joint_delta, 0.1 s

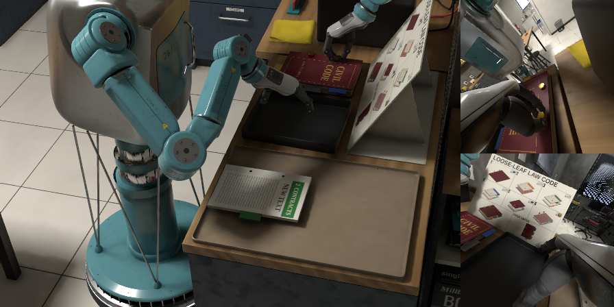R joints 56 25 -62 129 24 -96 84, 443 -20 104, 1 33 -94, 100 -3 0, 96, tips 15 -12 123, 21 106 124, 4 106 125. L joints 89 34 -93 46 112 -107 -141, 512 327 45, -1 1 -100, 90 44 0, 10, tips 14 -34 123, 24 -59 125, 6 -59 124. Torso joints 256. Base. Camera 806 -1446 1143, -27 73 -63, 95 30 -5

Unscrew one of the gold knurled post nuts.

R500500500500500500500500 L472593550585571617744490t502489496i499506498m500505498 B500500500
